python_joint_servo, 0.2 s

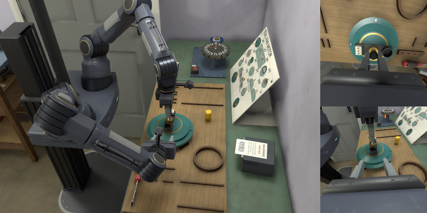R joints 51 43 28 89 22 74 -126, 454 -255 142, 1 91 -42, 100 -1 0, 52. L joints -27 56 20 78 -35 67 60, 454 -107 136, 0 0 -100, -1 -100 0, 21. Torso joints 530. Base. Camera 605 -986 958, -15 74 -66, 99 15 -6
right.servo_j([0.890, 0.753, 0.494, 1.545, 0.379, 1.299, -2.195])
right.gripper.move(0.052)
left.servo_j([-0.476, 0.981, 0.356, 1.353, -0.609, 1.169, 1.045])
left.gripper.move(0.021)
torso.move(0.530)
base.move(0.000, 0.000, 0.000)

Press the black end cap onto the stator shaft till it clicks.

left.servo_j([-0.474, 0.989, 0.352, 1.359, -0.613, 1.156, 1.047])
left.gripper.move(0.000)
